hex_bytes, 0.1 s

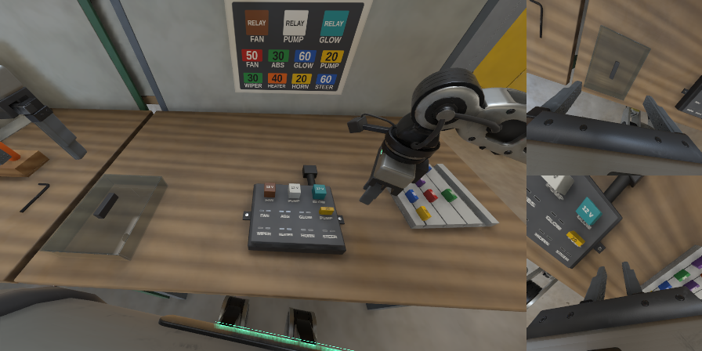R 231 318 221, 0 100 0, 53 0 85, 29. L -370 195 214, 0 100 0, 99 0 10, 110. Base. Head 9 50. Camera 419, 0 76 65, 100 0 0

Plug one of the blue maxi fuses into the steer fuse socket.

7A386B8008008028F8BD3800800800800800800000800800800800800
